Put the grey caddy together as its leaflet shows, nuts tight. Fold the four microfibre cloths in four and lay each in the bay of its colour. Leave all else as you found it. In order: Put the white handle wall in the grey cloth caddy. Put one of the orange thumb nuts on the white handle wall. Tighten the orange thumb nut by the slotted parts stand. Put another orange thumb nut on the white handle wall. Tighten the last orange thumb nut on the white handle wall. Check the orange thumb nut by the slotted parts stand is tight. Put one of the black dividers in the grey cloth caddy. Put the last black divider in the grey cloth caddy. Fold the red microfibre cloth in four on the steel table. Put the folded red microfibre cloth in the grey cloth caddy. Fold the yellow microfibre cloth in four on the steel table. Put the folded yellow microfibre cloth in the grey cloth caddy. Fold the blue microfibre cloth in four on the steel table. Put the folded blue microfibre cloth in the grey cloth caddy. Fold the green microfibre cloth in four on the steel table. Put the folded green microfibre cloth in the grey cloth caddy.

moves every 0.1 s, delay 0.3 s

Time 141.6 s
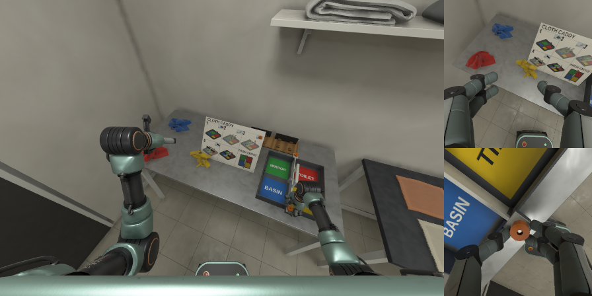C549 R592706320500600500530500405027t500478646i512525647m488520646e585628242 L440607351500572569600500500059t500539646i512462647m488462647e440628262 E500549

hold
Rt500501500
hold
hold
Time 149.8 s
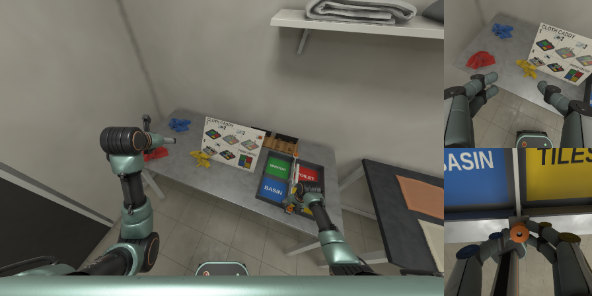C549 R592706319500600499583499445019t500482645i512519647m488517647e585628242 L440607351500572569600500500059t500539646i512462647m488462647e440628262 E500549

R500499499500532500500
hold
R500499499500503500500
hold
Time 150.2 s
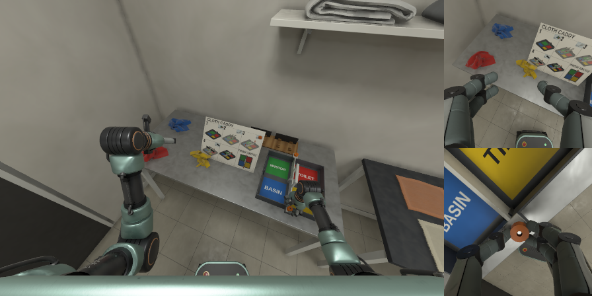C549 R592706320500600500532500405019t500482645i512520647m488517647e585628243 L440607351500572569600500500059t500539646i512462647m488462647e440628262 E500549

hold
Rt500508497i500494498m500494498
Rt500503499i500498499m500498499
Rt500499500i500501500m500501500
Rt500498500i500502500m500502500
Rt500497500i500503500m500503500
Rt500496500i500504500m500505500
Rt500492500i500506500m500507500
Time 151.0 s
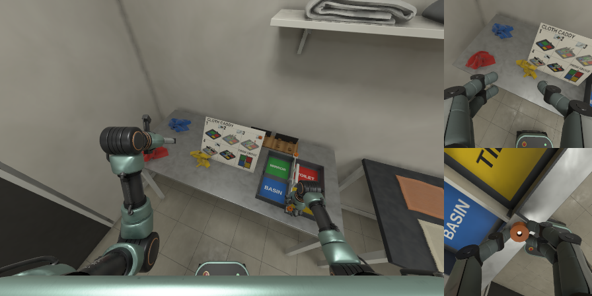C549 R592706320500600500530500404023t500480646i512521647m488519647e585628242 L440607351500572569600500500059t500539646i512462647m488462647e440628262 E500549

Rt500492500i500503500m500505500
hold
Rt500499500
Rt500501500
Rt500502500
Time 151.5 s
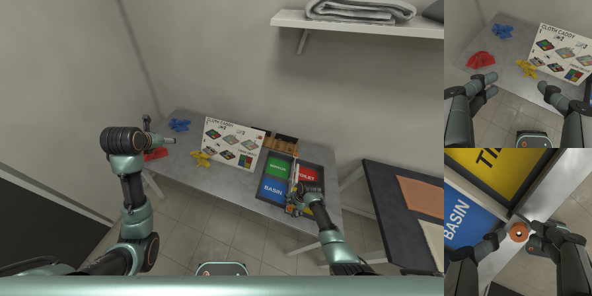C549 R592706319500600500530500404037t500472646i512526647m488525647e585628242 L440607351500572569600500500059t500539646i512462647m488462647e439628262 E500549

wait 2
R499499499500479500500
R499499499500458500500
R499499499500448500500
R499499498500447500500
R499499498500447500500
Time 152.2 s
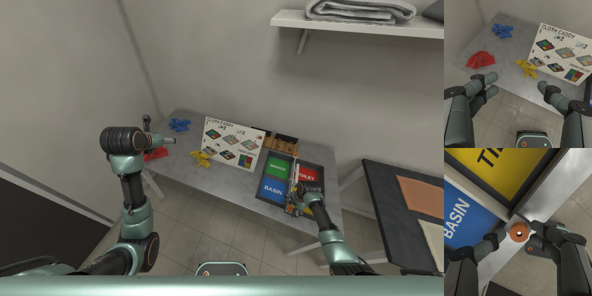C549 R592706320500600500547500412035t500473645i512526647m488525647e585628242 L440607351500572569600500500059t500539646i512462647m488462647e439628262 E500549

R499499498500447500500
R500499498500447500500
R500499498500446500500
R500499498500446500500
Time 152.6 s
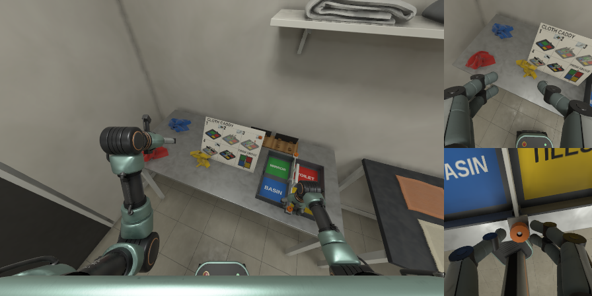C549 R592706319500600500594500467035t500473645i512526647m488525647e585628242 L440607351500572569600500500059t500539646i512462647m488462647e440628262 E500549

R499498499500446500500
R499499499500447500500i500497499
R500499499500448500500
R498499500500448501500
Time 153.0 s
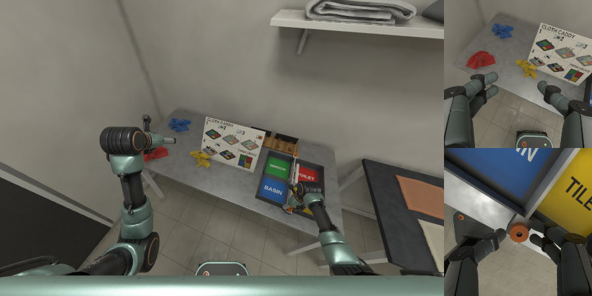C549 R592706319500600500591500541036t500473645i512527647m488525647e585628242 L440607351500572569600500500059t500539646i512462647m488462647e439628262 E500549

R497498500500447501500i500494499
R497498500500446500500
R498499500500447500500i500495499
R500499499499446500500i500499500
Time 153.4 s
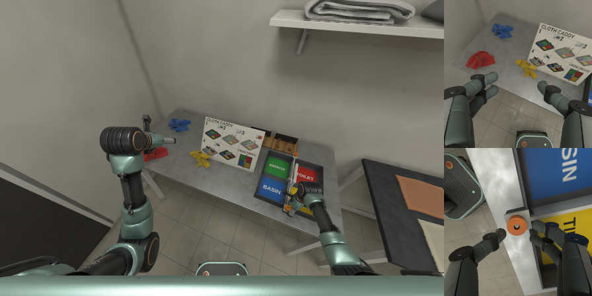C549 R592706319500600500540500592036t500473645i512529647m488525647e585628242 L440607351500572569600500500059t500539646i512462647m488462647e439628262 E500549

R501499499499447500500i500501500
R500499498500447500500i500499500
R499500497500446500500i500496499
R499500495499445500500i500493499
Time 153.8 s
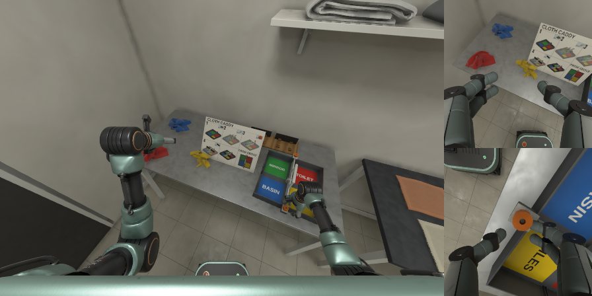C549 R593706319500600500467500594036t500473645i512528647m488525647e586628242 L440607351500572569600500500059t500539646i512462647m488462647e440628262 E500549

R500500495499447500500i500488498
R502500495499447499500i500485498
R503500497499450499500i500484497
R503501497499466499500i500484497
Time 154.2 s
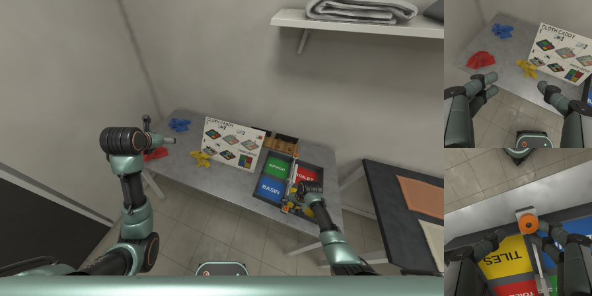C549 R592705319500600500411500546040t500473645i512535648m488525647e586628241 L440607351500572569600500500059t500539646i512462647m488462647e440628261 E500549

R503500498i500485497
hold
Ri500486497
Rt500501500i500491498
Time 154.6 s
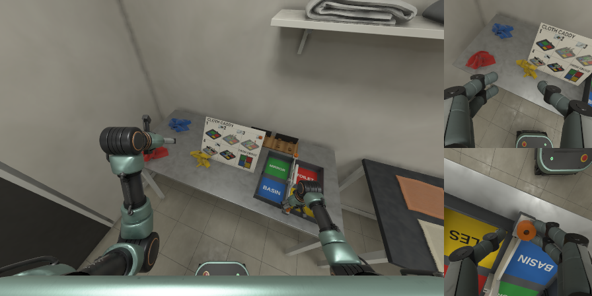C549 R592706319500600500400500491037t500473645i512529647m488527647e585628242 L440607351500572569600500500059t500539646i512462647m488462647e440628262 E500549

R506500499t500503499i500494498m500497499
R508501499t500507498i500493498m500494498
Rt500510497i500490497m500491498
Rt500509498m500490498
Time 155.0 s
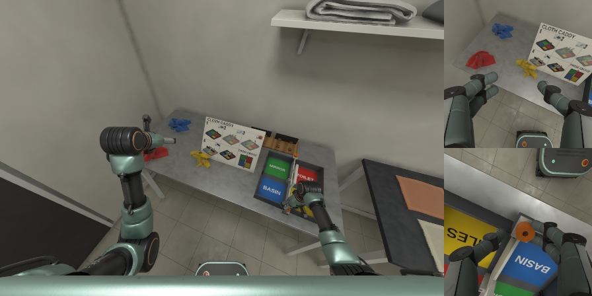C549 R592706319500600500400500491036t500474645i512527647m488527647e585628242 L440607351500572569600500500059t500539646i512462647m488462647e440628262 E500549

R505501499
Rt500492502i500497500m500499500
Rt500496503i500500501m500501501
Rt500500502i500501500
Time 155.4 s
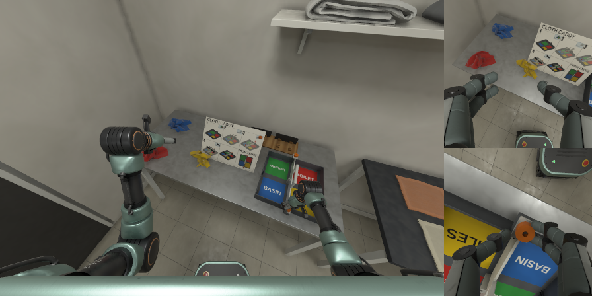C549 R593706319500600500400500490024t500484643i512526646m488524646e586628242 L440607351500572569600500500059t500539646i512462647m488462647e440628262 E500549

Rt500503501
Rt500504500i500499500
Rt500505500i500499500
Ri500499500
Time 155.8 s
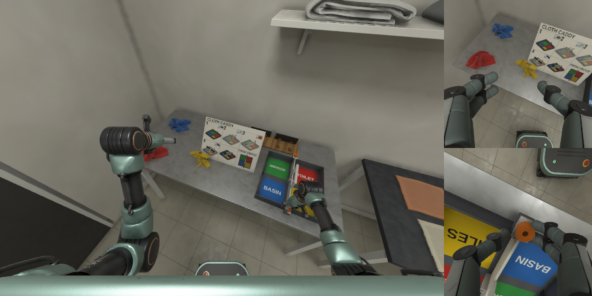C549 R594706319500600500400500490030t500481645i512528647m488527647e586628243 L440607351500572569600500500059t500539646i512462647m488462647e440628262 E500549

Rt500505500i500499500m500498499
Rt500505500
Ri500499500
Rt500505500i500499500m500499500
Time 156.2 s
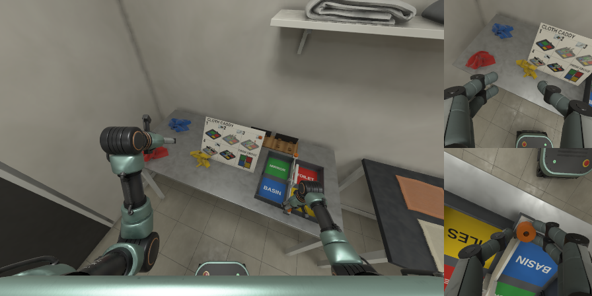C549 R594706319500600500400500490025t500486645i512529647m488528647e586628243 L440607351500572569600500500059t500539646i512462647m488462647e440628262 E500549

Rt500505500i500500501
Rt500501500i500499500
Rt500504497i500494499m500493498
Rt500509495i500490498m500489497
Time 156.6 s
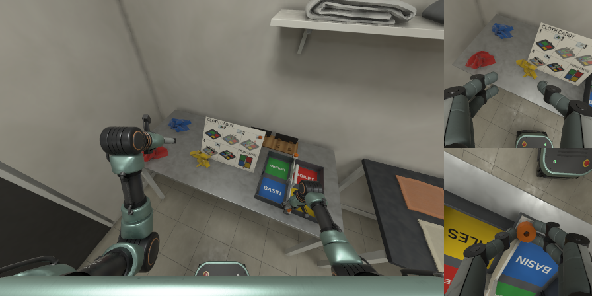C549 R594706319500600500400500490020t500492646i512530647m488529647e586628243 L440607351500572569600500500059t500539646i512462647m488462647e440628262 E500549

Rt500512493i500487497m500487496
Rt500511494i500488498m500488497
hold
Rt500511495i500489498
hold
R501500499500502500500
R501500499500516500500
R501500499500535499500
R501500499501546499500
R501500500501550499500
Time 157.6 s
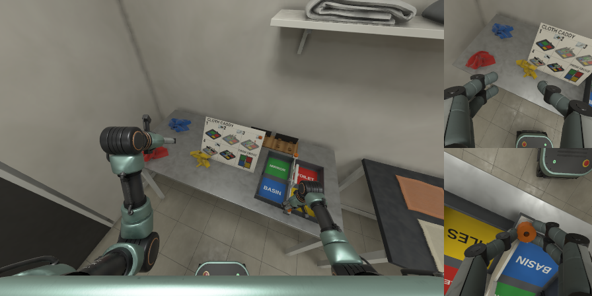C549 R594706319500600499400500493018t500493644i512528646m488527646e586628243 L440607351500572569600500500059t500539646i512462647m488462647e440628262 E500549

R501500502501551499500
R501500503501552499500
R502500504501552499500i500491498m500484496
R502500503500551499500i500494499
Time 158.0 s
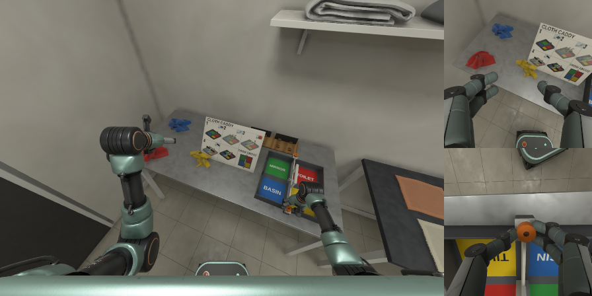C549 R594706318500600499414500551019t500492645i512528646m488529647e586628243 L440607352500572569600500500059t500539646i512462647m488462647e440628263 E500549

R503500503500551499500i500495499m500478495
R502500503501551499500t500516493i500492498m500484496
R504500502501537499500
R502499500500518500500t500515493
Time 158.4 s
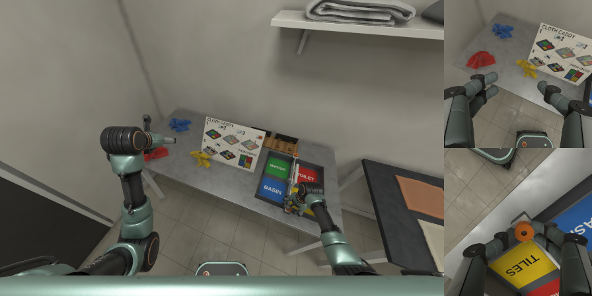C549 R593706318500600499467501594024t500488646i512526646m488532647e586628242 L440607352500572569600500500059t500539646i512462647m488462647e440628263 E500549

R503499499
R503499499500502499500t500513494
hold
Rt500512494
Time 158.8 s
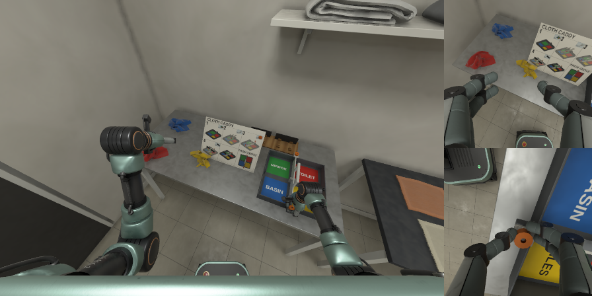C549 R593706318500600500506500600018t500491645i512519644m488532647e586628241 L440607351500572569600500500059t500539646i512462647m488462647e440628262 E500549

hold
Rt500508496m500489498
Rt500502499m500497500
Rt500499500i500501500m500501500
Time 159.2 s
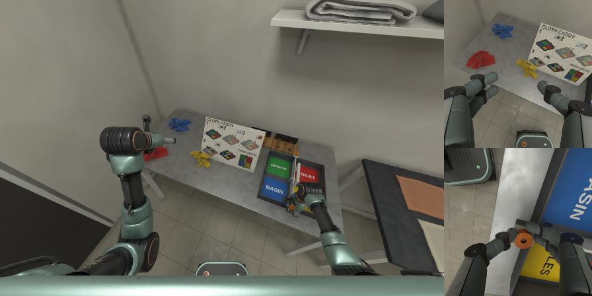C549 R593706318500600500507500600018t500490645i512519644m488532647e586628241 L440607351500572569600500500059t500539646i512462647m488462647e440628262 E500549

Rt500498500i500503500m500503500
Rt500497500i500504500m500504500
Rt500493500i500507501m500506500
Rt500478499i500512501m500512499
Rt500481500i500509502m500512499
R501499499500501500500t500487500i500505502m500510499
Ri500500501m500504499
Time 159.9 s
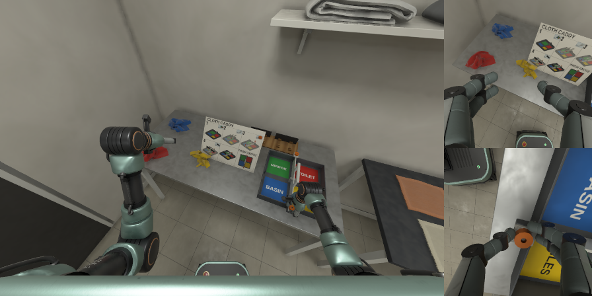C549 R593706318500600500507500600028t500485646i512524645m488536647e586628241 L440607351500572569600500500059t500539646i512462647m488462647e440628262 E500549

Rm500497500
Rm500495500
Rm500494500
Rm500495500
